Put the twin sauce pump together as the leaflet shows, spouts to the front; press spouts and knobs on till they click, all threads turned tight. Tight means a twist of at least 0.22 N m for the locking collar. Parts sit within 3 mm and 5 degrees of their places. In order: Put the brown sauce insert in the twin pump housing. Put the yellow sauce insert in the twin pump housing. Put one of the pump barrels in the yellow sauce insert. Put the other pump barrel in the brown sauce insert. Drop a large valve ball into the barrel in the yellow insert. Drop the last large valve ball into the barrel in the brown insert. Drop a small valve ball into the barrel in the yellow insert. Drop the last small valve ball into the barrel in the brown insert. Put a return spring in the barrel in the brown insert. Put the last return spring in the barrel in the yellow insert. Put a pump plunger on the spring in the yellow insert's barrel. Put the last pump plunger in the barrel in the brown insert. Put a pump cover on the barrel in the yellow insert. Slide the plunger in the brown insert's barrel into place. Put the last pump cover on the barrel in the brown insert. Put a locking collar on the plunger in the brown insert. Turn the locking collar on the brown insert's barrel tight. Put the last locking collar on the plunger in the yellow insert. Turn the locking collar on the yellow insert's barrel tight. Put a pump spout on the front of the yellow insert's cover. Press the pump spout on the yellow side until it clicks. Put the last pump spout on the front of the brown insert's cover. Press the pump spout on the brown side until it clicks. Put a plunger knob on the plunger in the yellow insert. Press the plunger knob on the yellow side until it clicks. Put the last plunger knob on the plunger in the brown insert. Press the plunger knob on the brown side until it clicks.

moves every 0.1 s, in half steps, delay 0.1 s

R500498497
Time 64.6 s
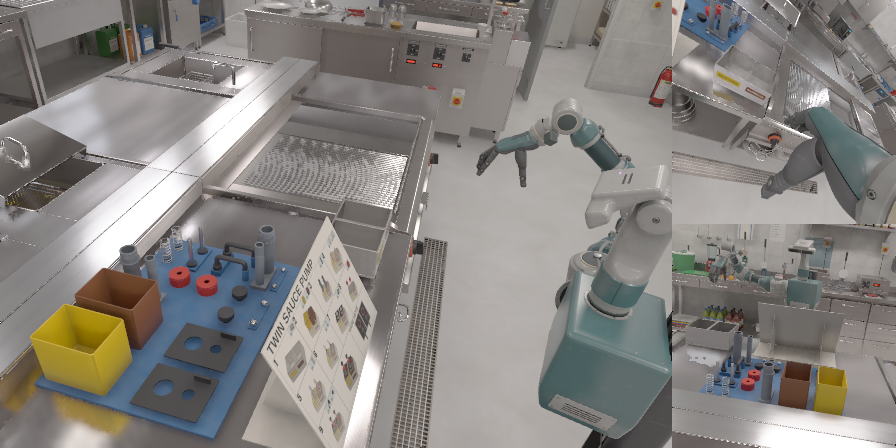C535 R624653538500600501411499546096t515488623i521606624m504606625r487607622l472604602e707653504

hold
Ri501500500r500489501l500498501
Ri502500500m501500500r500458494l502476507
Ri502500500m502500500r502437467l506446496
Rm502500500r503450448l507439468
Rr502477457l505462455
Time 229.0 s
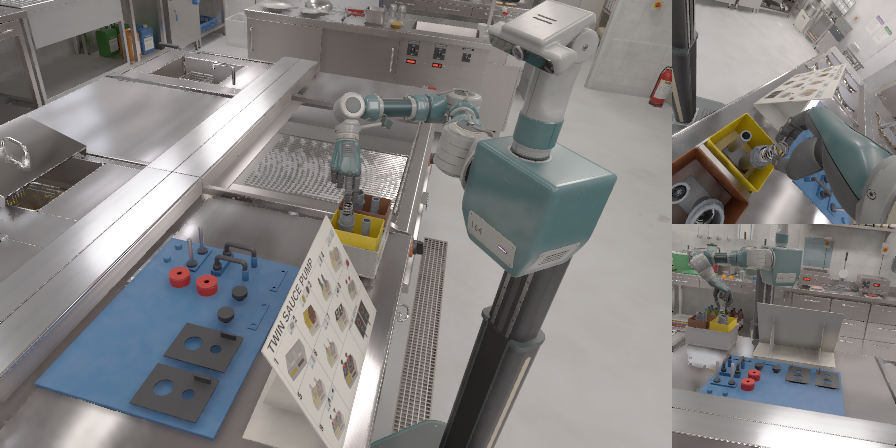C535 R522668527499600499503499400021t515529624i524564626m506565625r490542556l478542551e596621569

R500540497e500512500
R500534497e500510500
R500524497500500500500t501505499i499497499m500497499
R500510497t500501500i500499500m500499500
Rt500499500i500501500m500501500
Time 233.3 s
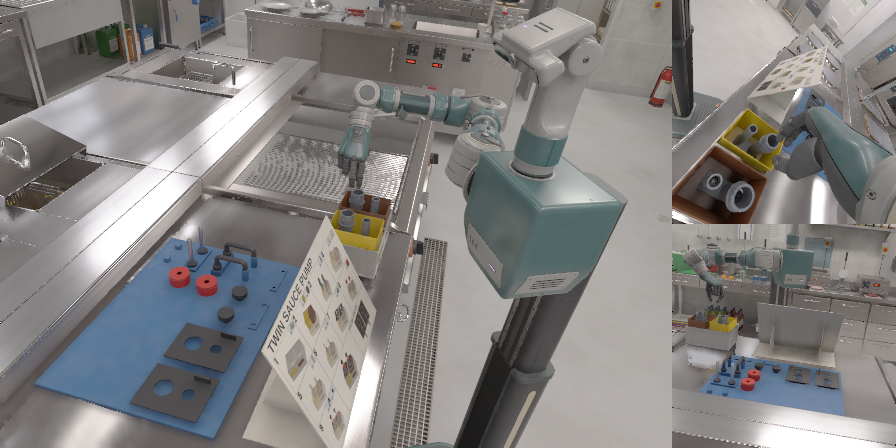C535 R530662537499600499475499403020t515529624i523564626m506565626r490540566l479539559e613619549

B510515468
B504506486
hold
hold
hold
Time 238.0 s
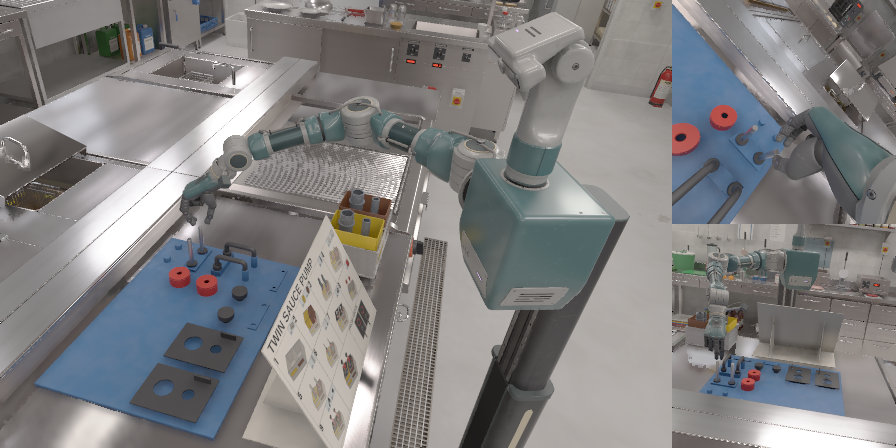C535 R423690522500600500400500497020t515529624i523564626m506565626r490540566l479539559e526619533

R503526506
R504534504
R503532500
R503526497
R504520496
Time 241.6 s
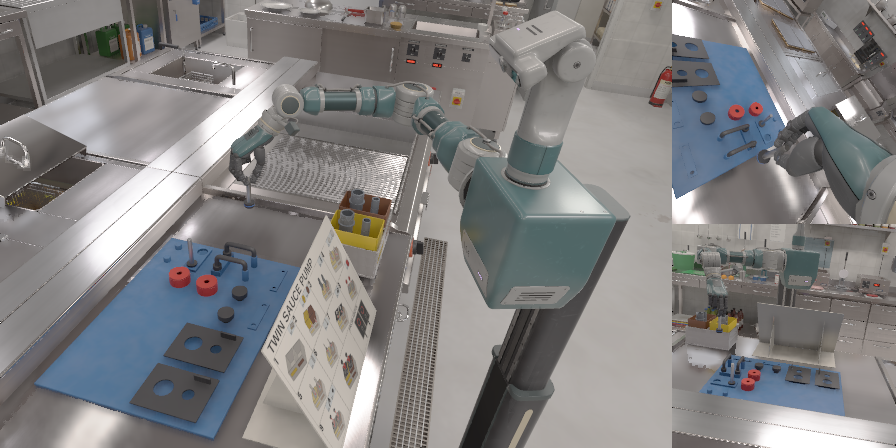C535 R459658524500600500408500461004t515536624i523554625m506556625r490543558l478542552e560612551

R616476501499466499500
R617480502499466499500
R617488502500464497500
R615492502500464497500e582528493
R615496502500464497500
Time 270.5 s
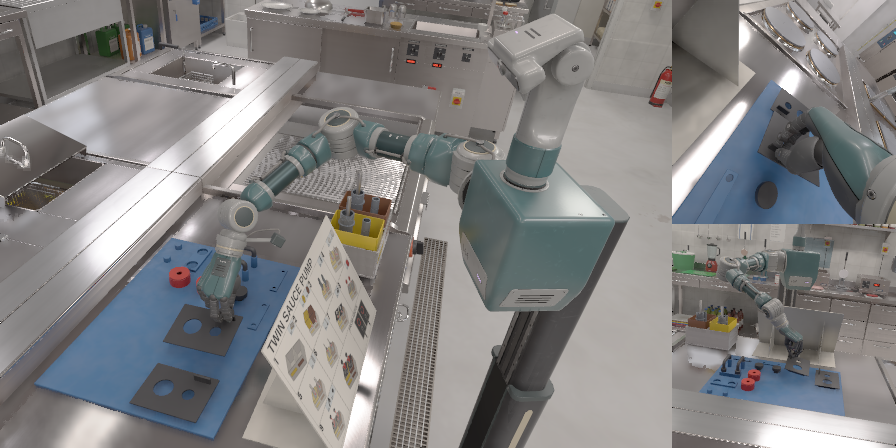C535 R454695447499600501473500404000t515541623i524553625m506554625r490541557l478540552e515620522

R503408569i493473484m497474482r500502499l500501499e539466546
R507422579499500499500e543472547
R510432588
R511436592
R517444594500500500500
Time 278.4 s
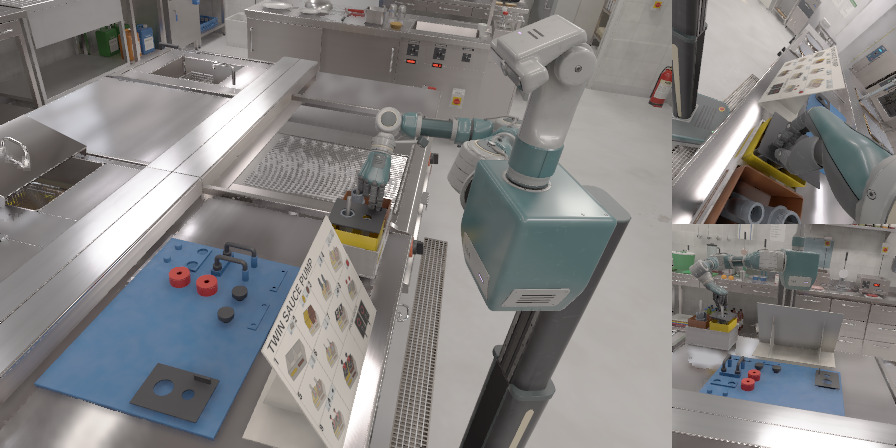C535 R540677530495600495475494403000t515540623i523553625m506553625r490543556l478542551e623627540

R500510500492500503500
R500510500490500504500
R500508500493500502500
R500504500497500500500
R500500497
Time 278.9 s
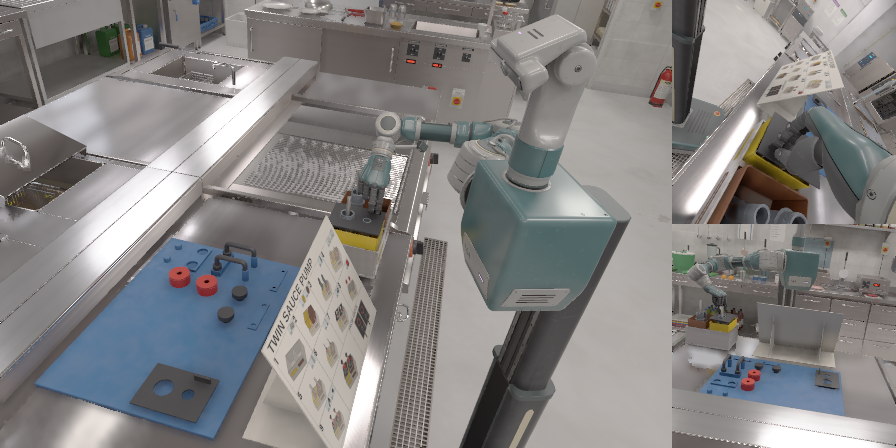C535 R540680531494599489475488404000t515540623i523553625m506553625r490543556l478542551e623628540

hold
hold
hold
R500502500494502503500
R501504501487502504500
R503506500
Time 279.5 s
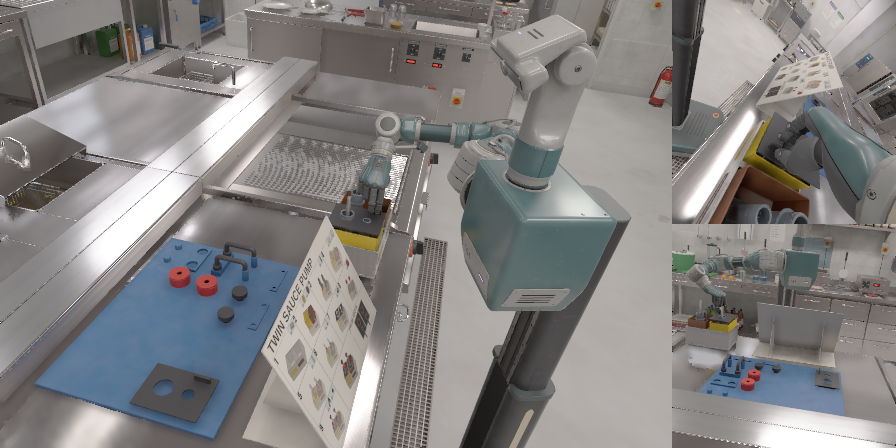C535 R540680531492599486475485404000t515540623i523553625m506553625r490543556l478542551e623628540

R501506499
R500508497
R499508496
R499510496
R499512499
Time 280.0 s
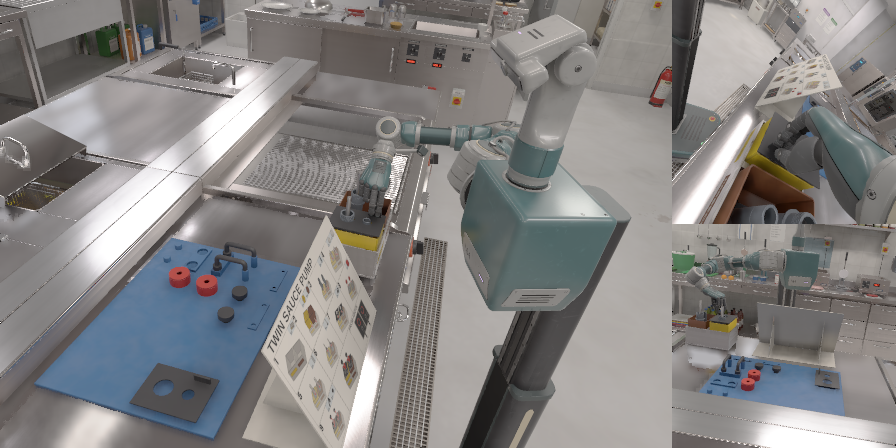C535 R541682531492598483475482405000t515540623i523553625m506553625r490543556l478542551e623630540

Re497510500
R499504499
hold
hold
R500500497
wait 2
Rt504525489i497485493m499485491
Rt501500500i500499500m500499500
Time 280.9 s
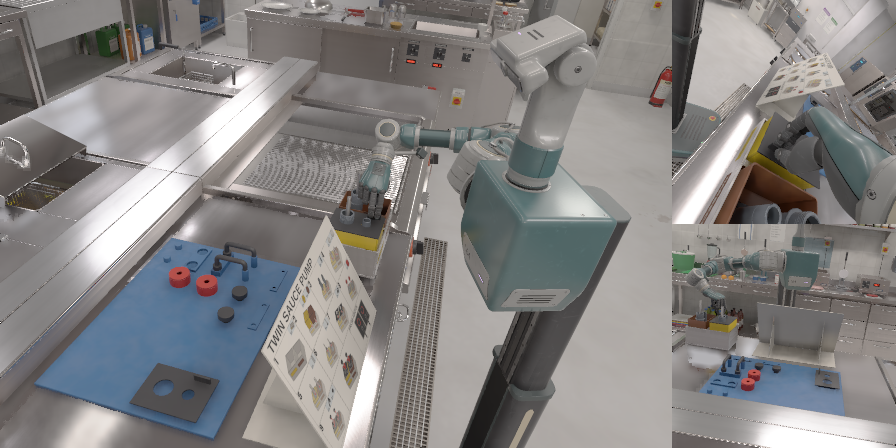C535 R541684531492598483475482405000t515540623i523553625m506553625r490543556l478542551e623631540

Rt500499500i499501500m501501500
Rt500499500i499502500m501502500
Rt500499499i499502499m500502499
Rt500498499i500502499m500502499
Rt500494500i500507500m501507500r500498503l501498502
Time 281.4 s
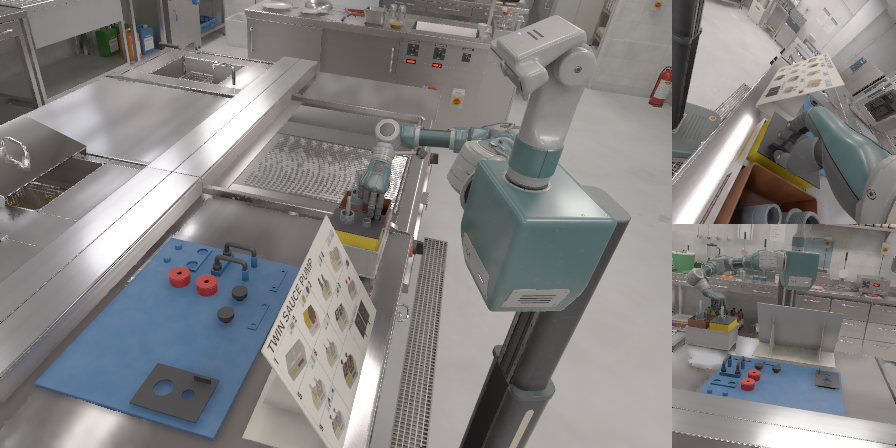C535 R541684531492598483475482405004t515537624i524556626m506556625r490543556l478542551e623631540

Rt500494501r500497504l500499503
Rt500496501i500504500r500498506l501498505
Ri500501500m500501500l500499503
Rl500500502
R500500497r500500502l500500502
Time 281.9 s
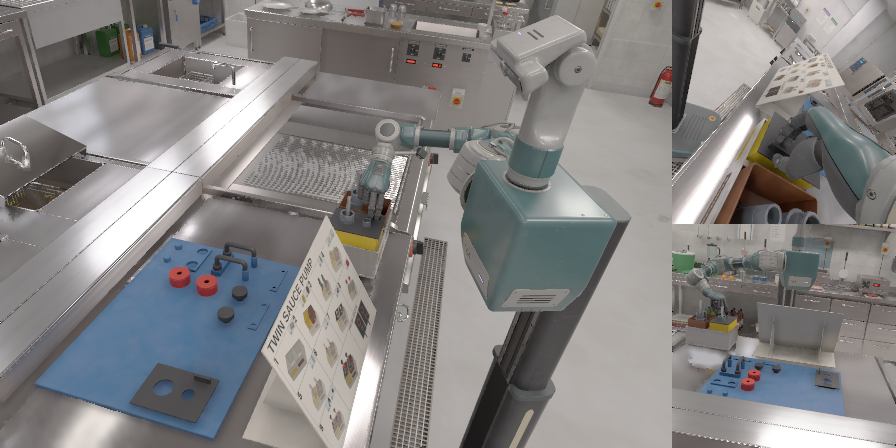C535 R541684531492598483475482405016t515531624i524562625m507563625r490540562l478540556e623631540

Rr500500502
Rr500500502
Rr500500502l501500501
R500488497r500500502l501500501
R500466497
R497440500501502499500t500498500i500502500m500502500l500499501
R493414507501504499500
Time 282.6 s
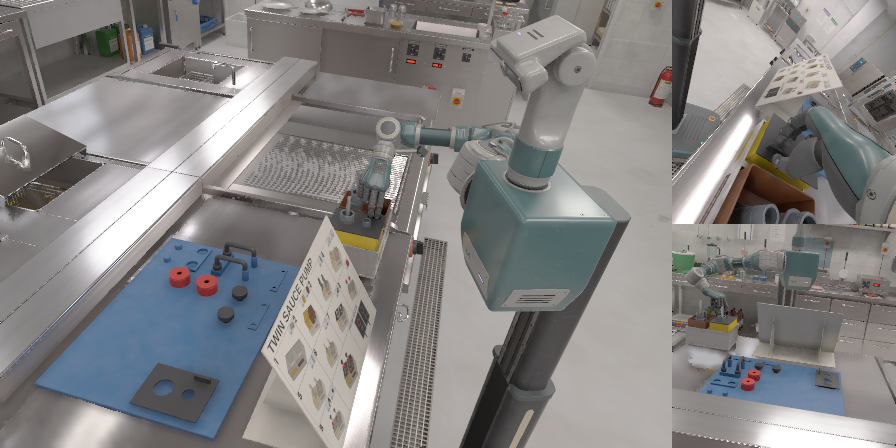C535 R541681531492598483475482405016t515531624i524562625m507563625r490540566l479540559e623630540

R485406524506508497500
R477410547508514494500
R467430568514520491500e459480525
R460452581515524490500
R460476576515522490500
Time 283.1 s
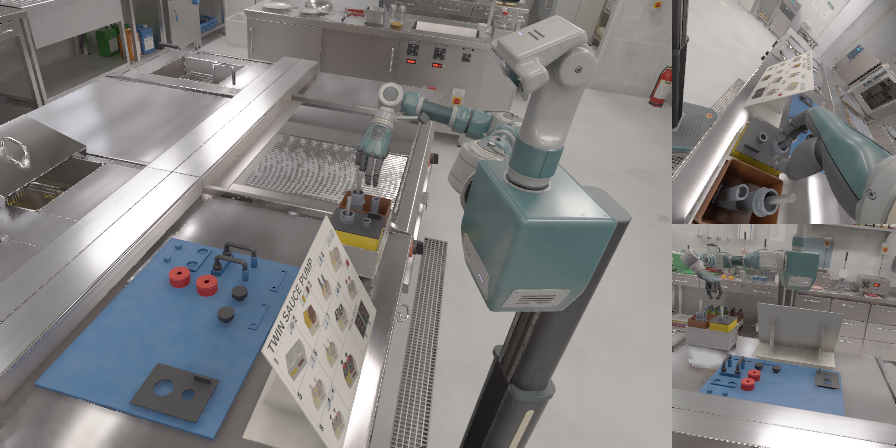C535 R537660540494599490465489407020t515529624i524564625m507565625r490540566l478539559e619625543

R470496560514518491500
R481504537510512496500
R492504517506506497500
hold
hold
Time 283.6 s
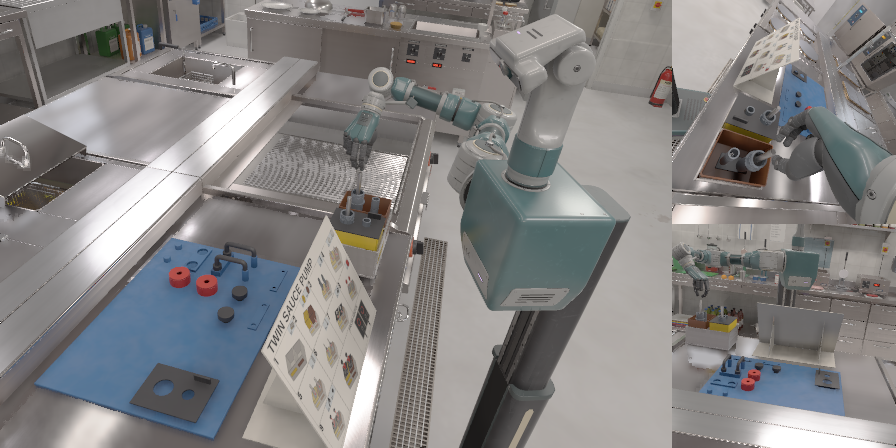C535 R531658555500600499453499412020t515529624i524564625m507565625r490540566l478539559e612621547

hold
hold
R501516496
R501530496
R501538496
R500536497501498501500
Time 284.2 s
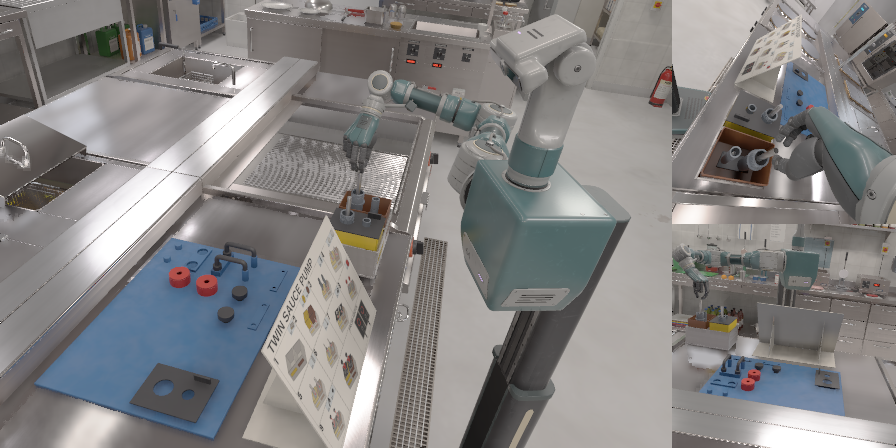C535 R531661554500600500453500412020t515529624i524564625m507565625r490540566l478539559e612621546

R501532499
R501524499
hold
R500504497
hold
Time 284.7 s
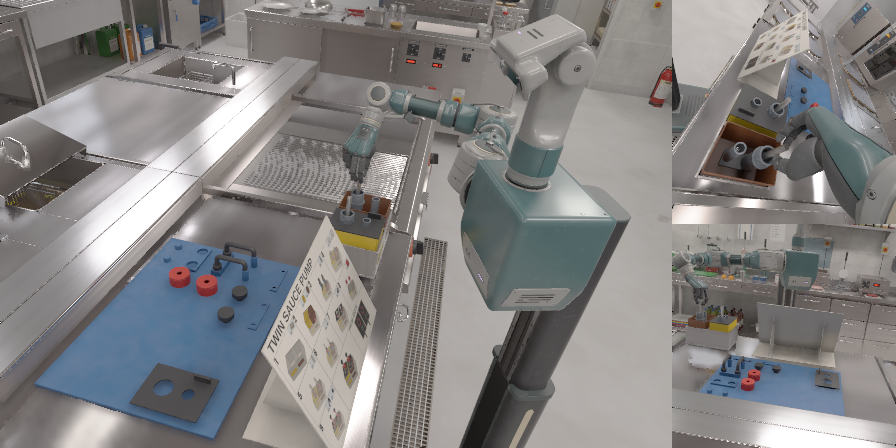C535 R531668555499600500453500412020t515529624i524564625m507565625r490540566l478539559e613622546

Rt500505500i500495500m500495500
hold
R500498497i500495500m500495500
Rt500504500i500494500m500495500
Ri500495500m500495500
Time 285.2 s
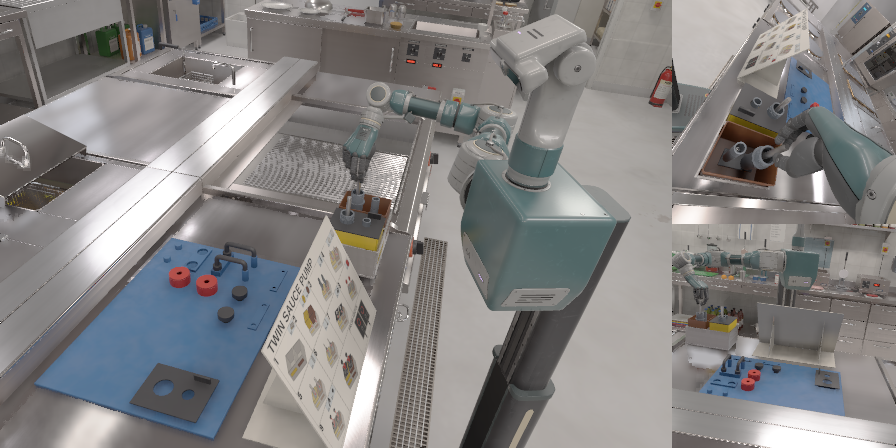C535 R531668555499600500453500412011t515534624i524560625m507560625r490540566l478539559e613622546

Rt500503500i500494500m499500500
Rt500499500i500495500m500499500
Rt500504499i499498499m500497499r500500499
Rr500500497l501501498
Rt500506499i499499499m500496499
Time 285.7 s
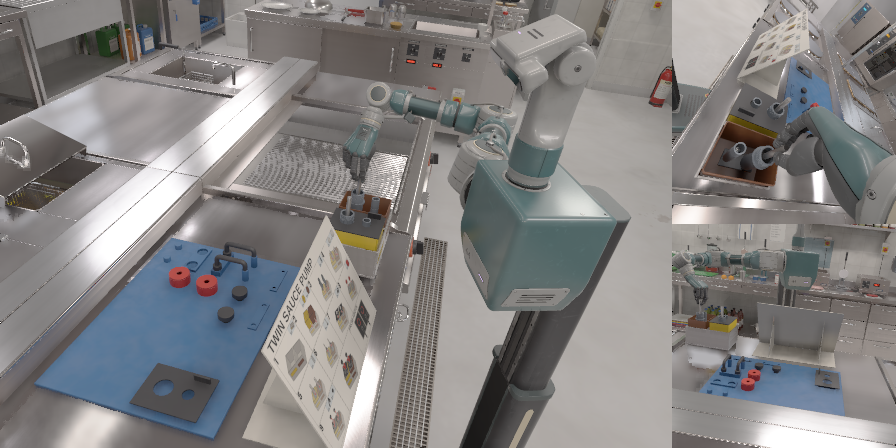C535 R531668554499600500453500412005t515535624i524553626m507558626r490540566l478539559e613622546

Rr500500497l501500497
Rr500500497l500500498
Ri500498499m499496498l500500498
Rr500501498l500501498
hold
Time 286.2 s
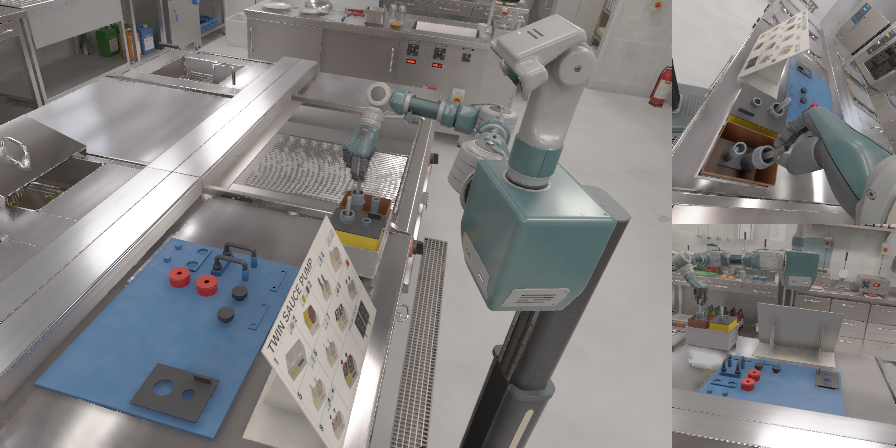C535 R531668555499600500453500412004t515536625i524553625m506557626r490540561l479540555e613622546

R500498497
R499494496
R497492497499500499500
R499492499497500497500
R499494499t500506498m500495498r500501499
R499496499500500497500t500507498i499498500l500500499
